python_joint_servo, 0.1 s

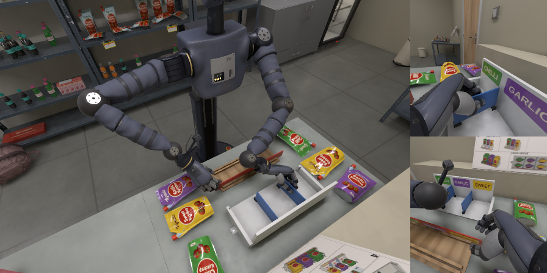R joints 108 72 -147 121 13 -11 117, 448 -226 924, -2 58 -82, 100 3 -1, 35, tips 15 22 124, 21 72 126, 4 72 125, -13 72 122, -28 74 109. L joints 56 -4 -86 62 -4 -107 160, 636 28 898, 72 9 -68, -8 -97 -22, 0, tips 16 -41 124, 20 -55 125, 3 -51 125, -12 -47 121, -27 -51 110. Torso joints 743. Base. Camera 817 -421 1658, -61 27 -75, 45 89 -5
right.servo_j([1.885, 1.263, -2.557, 2.115, 0.219, -0.191, 2.049])
right.gripper.move(0.035)
right.move_thumb(0.015, 0.022, 0.124)
right.move_index(0.021, 0.072, 0.126)
right.move_middle(0.004, 0.072, 0.125)
right.move_ring(-0.013, 0.072, 0.122)
right.move_little(-0.028, 0.074, 0.109)
left.servo_j([0.981, -0.064, -1.492, 1.080, -0.062, -1.864, 2.785])
left.gripper.move(0.000)
left.move_thumb(0.016, -0.041, 0.124)
left.move_index(0.020, -0.055, 0.125)
left.move_middle(0.003, -0.051, 0.125)
left.move_ring(-0.012, -0.047, 0.121)
left.move_little(-0.027, -0.051, 0.110)
torso.move(0.743)
base.move(0.000, 0.000, 0.000)

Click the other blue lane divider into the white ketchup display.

right.move_index(0.021, 0.072, 0.125)
right.move_little(-0.027, 0.074, 0.109)
left.servo_j([0.980, -0.057, -1.492, 1.090, -0.063, -1.857, 2.785])
left.move_thumb(0.012, -0.071, 0.108)
left.move_index(0.019, -0.032, 0.113)
left.move_middle(0.005, -0.044, 0.121)
left.move_ring(-0.011, -0.042, 0.118)
left.move_little(-0.028, -0.052, 0.110)
